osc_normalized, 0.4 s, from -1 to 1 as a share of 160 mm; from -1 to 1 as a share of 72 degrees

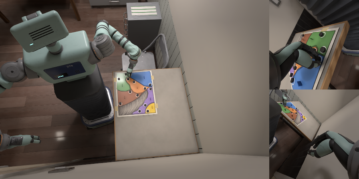R 400 -198 359, 0 1 -100, 27 96 1, 15, tips 13 25 105, 18 53 105, 3 54 105. L 31 392 18, 8 6 -99, -78 63 -2, 17, tips 13 -24 105, 20 -53 106, 5 -53 106. Base. Camera 572 207 1137, -33 15 -93, 30 95 4

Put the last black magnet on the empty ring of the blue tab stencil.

[0.000, 0.000, 0.000, 0.000, 0.000, 0.000, 0.62, 0.000, 0.000, 0.000, 0.000, 0.000, 0.000, 0.000, 0.000, 0.000, 0.000, -0.002, -0.002, 0.000, 0.000, 0.000, 0.38, 0.005, 0.006, 0.000, -0.008, -0.031, -0.003, 0.000, -0.016, -0.001, 0.000, 0.000, 0.000]
